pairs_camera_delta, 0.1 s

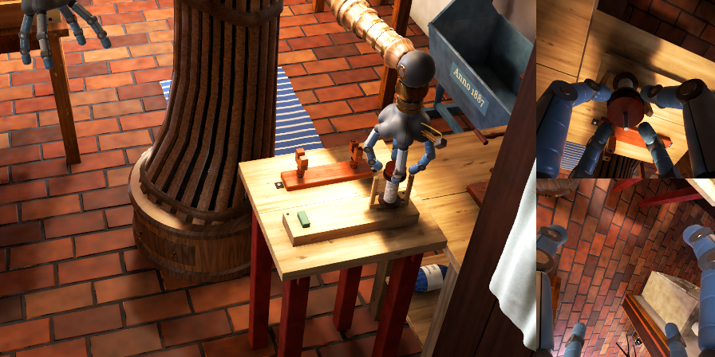R -510 -323 1807, 22 89 39, -12 43 -90, 195, tips 0 -110 179, 109 0 179, 0 109 179, -109 0 179. L 314 -30 1764, -4 74 67, -12 66 -74, 63, tips 0 41 179, 41 0 179, 0 -41 179, -41 0 178. Camera 1312, 4 -74 -67

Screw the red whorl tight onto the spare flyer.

R: position x=+0 y=+0 z=+0 | L: position x=+0 y=+0 z=+0 rotation rx=+0.0 ry=+0.3 rz=+0.1 grip=-1 thumb thumb_x=+0 thumb_y=+0 thumb_z=+0 index index_x=+0 index_y=+0 index_z=+0 middle middle_x=+0 middle_y=+1 middle_z=-1 ring ring_x=+0 ring_y=+0 ring_z=+0
